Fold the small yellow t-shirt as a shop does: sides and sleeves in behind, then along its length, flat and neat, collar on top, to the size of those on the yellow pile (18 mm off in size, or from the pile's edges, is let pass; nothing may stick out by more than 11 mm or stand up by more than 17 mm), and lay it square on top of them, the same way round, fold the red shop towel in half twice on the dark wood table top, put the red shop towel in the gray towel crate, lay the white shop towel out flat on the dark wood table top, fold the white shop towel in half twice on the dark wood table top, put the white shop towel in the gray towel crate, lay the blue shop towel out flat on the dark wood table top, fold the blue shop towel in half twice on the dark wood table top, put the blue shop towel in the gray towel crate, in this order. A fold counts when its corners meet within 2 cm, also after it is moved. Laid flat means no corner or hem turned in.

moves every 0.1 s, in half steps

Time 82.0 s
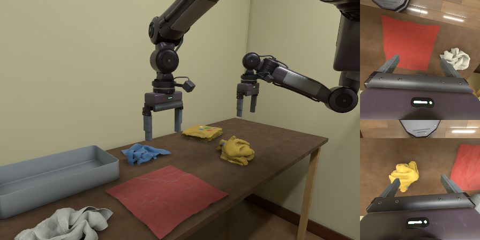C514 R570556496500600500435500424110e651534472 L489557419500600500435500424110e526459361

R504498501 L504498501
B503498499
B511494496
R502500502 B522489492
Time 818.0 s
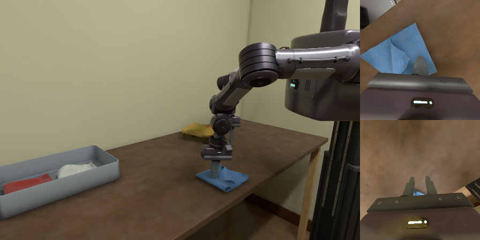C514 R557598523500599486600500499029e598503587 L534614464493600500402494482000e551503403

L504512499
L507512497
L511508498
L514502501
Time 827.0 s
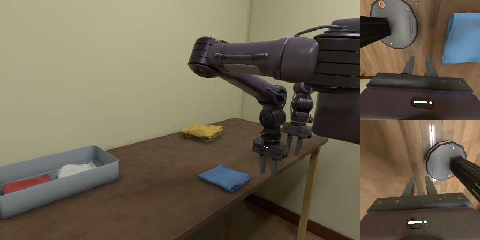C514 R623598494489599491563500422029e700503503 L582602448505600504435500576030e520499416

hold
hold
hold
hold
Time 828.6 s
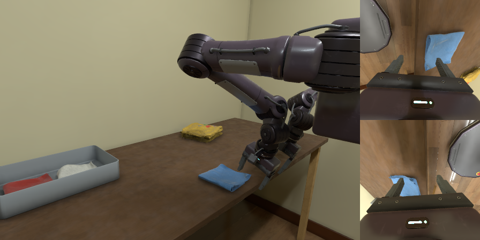C514 R589603471459590515564540434088e668515516 L564604444483590540437459566088e512499407

R435506455517496518500 L469504490522500512500e492500488
R440506454515496517505 L469502490520500512505e490498488
R452502462511496514500e434520495 L476500489515498509500
R466500475508496510500e452508497 L483498493511498506500
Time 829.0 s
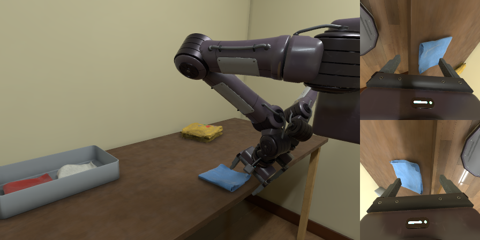C514 R576604462448582523560555441104e651522516 L557604442476582552440445559104e511499405

R485500485505496505500e472500499 L493498497
R495498495e490496500 L500498498502500502500
R500500498500500502500e498498500 L502500500
hold
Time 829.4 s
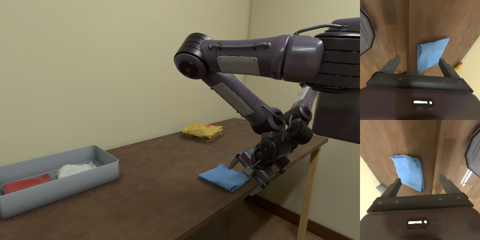C514 R574604461445580524559557443104e647522515 L556604442474580554441443557104e511499405

hold
hold
hold
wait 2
R502500500 L504498499
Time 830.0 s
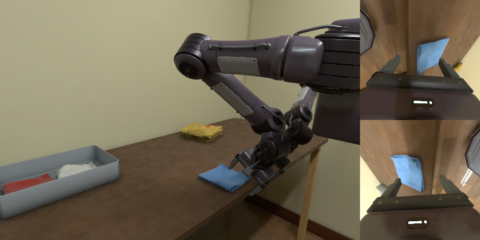C514 R574604461445580524559557443104e647522515 L556604442474580554441443557104e511499405

hold
hold
hold
R499508504 L503508505
R498518512500502500500 L504518513500502500500
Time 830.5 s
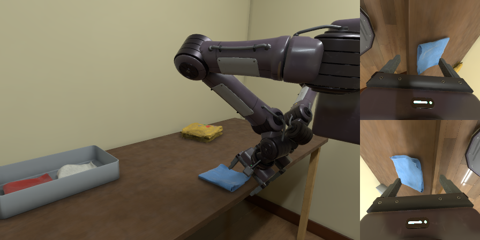C514 R574605461445580524559557443104e647521516 L556605443474580554441443557104e511499405

R494528519 L502526521
R493534523500502500500 L502532523500502500500
R494534519500502500500 L504534519
R497532514e478496496 L503532515500502500500
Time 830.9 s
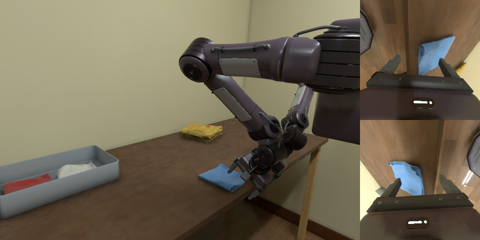C514 R572612466446580525558557442104e643519516 L557612448475580554442443558104e515501410

R499532506500502500500e474500495 L503532507e503518507
R500532500e477508493 L502532500e495526493
R501532496e489518494 L498532498e494526489
R500530498e499524494 L500530498e496524491
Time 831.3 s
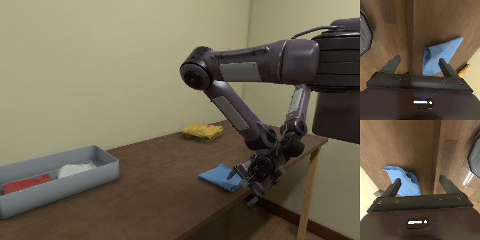C514 R572619467446580525557557441104e638520514 L557619449475580554442443558104e515507410

R502528498e503524494 L502526498e499522494
R502522498e503520494 L502522498e500518498
R502514498e507516497 L502514498e497512495
R502508498e511514498 L500506498e496508491
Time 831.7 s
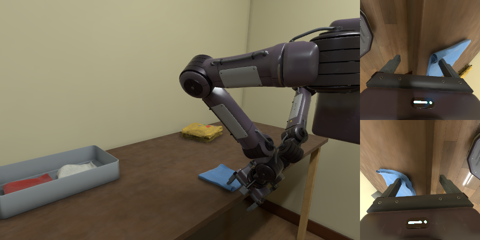C514 R572624467446580525557557442104e639525513 L557624449475580554442443558104e515511409

R503502494e511512498 L503502494e497504493
R508500491e511510498 L506500491e500502498
R512500488e511510498 L510500490e498502502
R515500487e509510498 L512500488e502506502
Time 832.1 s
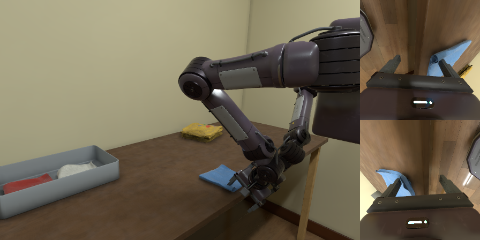C514 R573625466446580526557557442104e641527513 L558625447475580554442443558104e514513408

R518500483e505510497 L515498485e502506500
R520500479e501510496 L518498481e500508500
R523500476e501514494 L518500479e502510500
R526500472e501518494 L521500478e502512500
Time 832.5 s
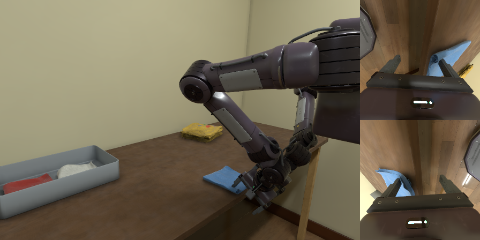C514 R577625462446580526557557442104e640529512 L561625444475580554442443558104e515515408

R528500471e498518491 L523500476e502514502
R526500472e492518490 L523500476e502514498
R523500476e489514492 L520498479e502510498
R518500481e491512492 L513500484e502508502
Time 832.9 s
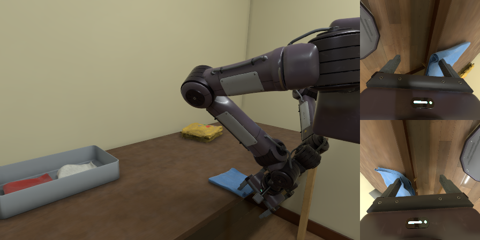C514 R583625456446580526557557442104e638532510 L566625439475580554442443558104e516518408

L508500491e500504502
R505500495 Le498500500
Le496498499
Le496498499
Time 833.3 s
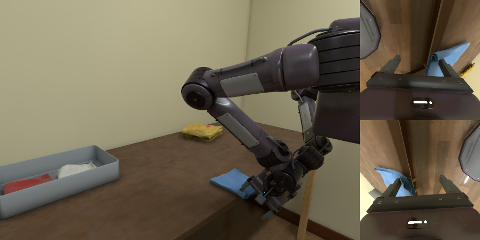C514 R584625455446580525557557442104e636532510 L567625438475580554442443558104e516519408

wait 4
L500500500
hold
hold
R502496498
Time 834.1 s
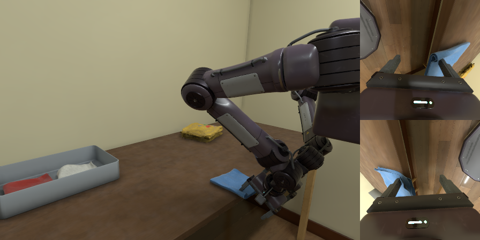C514 R584625455446580525557557442104e636532510 L567625439475580554442443558104e516519408

R502490498e520502504
R500482498e526502505
R502480498e524502505
R506480499e518498503 L500500498
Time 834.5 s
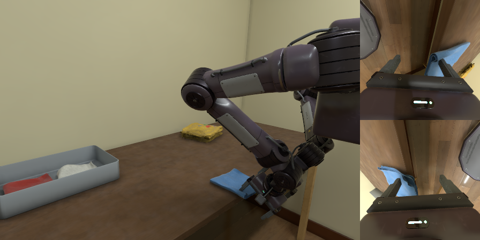C514 R584621455446580525557557441104e640532510 L567625439475580554442443558104e516519408

R511482498e514498503 Le501494506
R515484497e514504501 Le500494502
R521488498e519512498 Le498496500
R521494496e522520494 Le498496500
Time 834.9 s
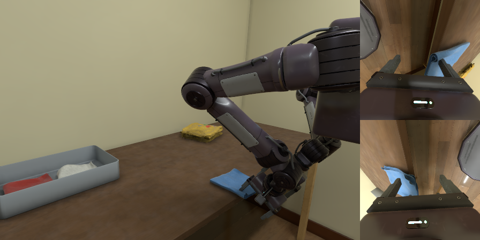C514 R587618455446580525557557441104e642533510 L566625439475580554442443558104e516519408

R520500492e520526490 Le498496500
R518508491e514528489 Le498496500
R514514490e511524488 Le498496500
R507516493e514520490 Le498496500
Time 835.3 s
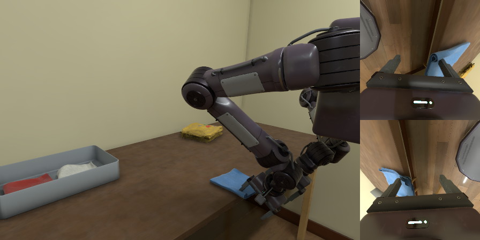C514 R591621454446580525557557442104e645538508 L567625439475580554442443558104e516519408

R503516496e520516494 Le498496500
R503516496e522514494 Le498496500
R502516498e521512496 Le498496500
R502516498e521512496 Le498496500
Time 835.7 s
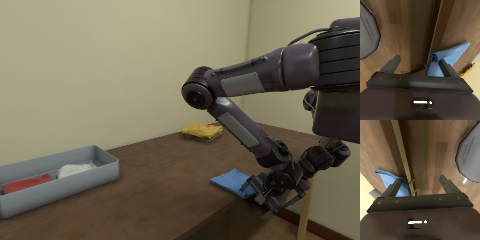C514 R591624454446580526557557441104e649542506 L567625439475580554442443558104e516519408

R500516498e520512494 Le498496500
R501516496e520512494 Le498496500
R501516496e520512494 Le498496500
R502514498e519510496 Le498496500
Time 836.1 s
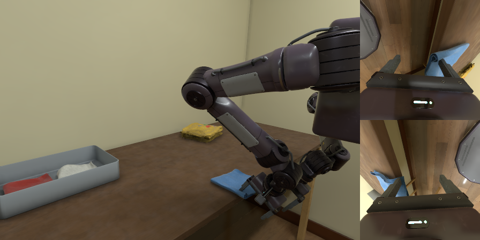C514 R591628454446580525557557442104e653544505 L567625439475580554442443558104e516519408

R502508498e517508495 Le498496500
R500502498e511504498 Le498496500
Le498498502
R500500498 Le498498502
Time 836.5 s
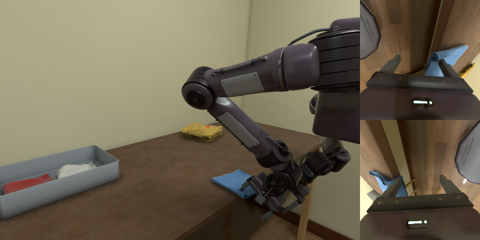C514 R591629454446580525557557442104e655545504 L567625438475580554442443558104e516519408

Le498498502
Le498498502
Le498498500
Le498498500
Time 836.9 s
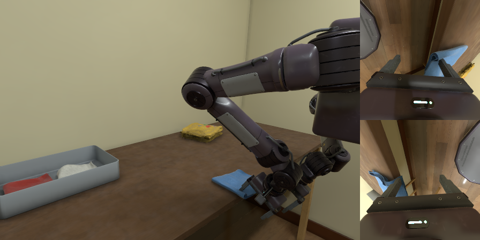C514 R591629454446580525557557442104e655545504 L567625439475580554442443558104e516519408

Le498498502
Le498498502
Le498498500
Le498498500
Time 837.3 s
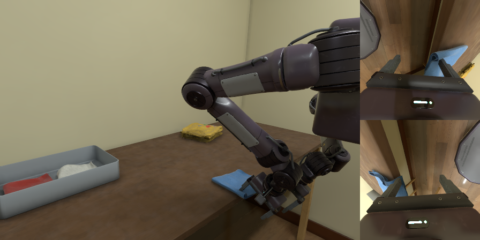C514 R591629454446580525557557442104e655545504 L567625439475580554442443558104e516519408

Le498498502
Le498498502
Le498498500
Le498498500
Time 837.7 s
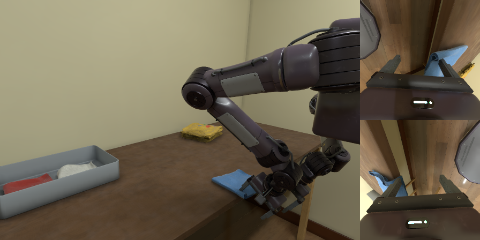C514 R591629454446580525557557442104e655545504 L567625439475580554442443558104e516519408

Le496498499
hold
hold
R503496496
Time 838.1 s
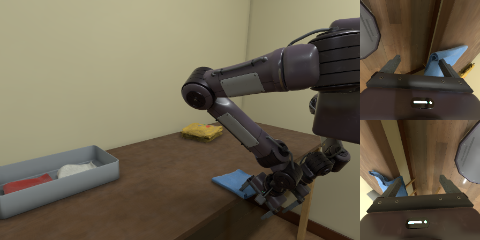C514 R591629454446580525557557442104e655545504 L567625438475580554442443558104e516519408

R505492495e511504496
R507488493e517506495
R508484491e515506495
R503478493e513504496
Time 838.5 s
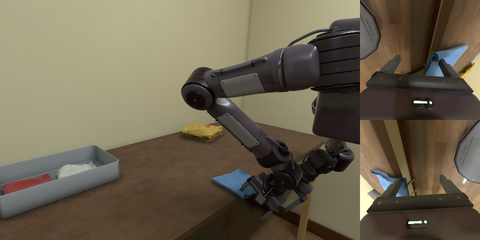C514 R592626453446580525557557442104e658547503 L567625438475580554442443558104e516519408

R499474494e513502496
R497470495e517502495
R496468497e520504494
R497474495e518506493
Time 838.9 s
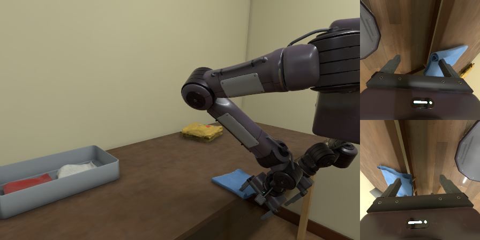C514 R591620452446580525558557441104e661547502 L567625439475580554442443558104e516519408

R494482497e511504494
R485490501e515502495
R477498506e520502494
R474502509e515498499
